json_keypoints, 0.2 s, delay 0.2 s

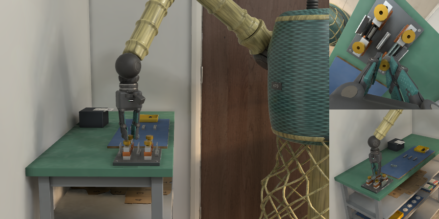R 776 -27 76, 0 0 -100, 100 -5 0, 21. Camera 1219 1398 394, -37 -92 -16, -93 37 0
{"arm": {"points": [776.2, -27.3, 195.7, 755.1, -25.9, 75.8, 796.4, -28.0, 75.6]}}

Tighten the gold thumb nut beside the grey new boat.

{"arm": {"points": [776.8, -27.4, 195.4, 764.7, -11.5, 75.6, 787.0, -42.6, 75.3]}}
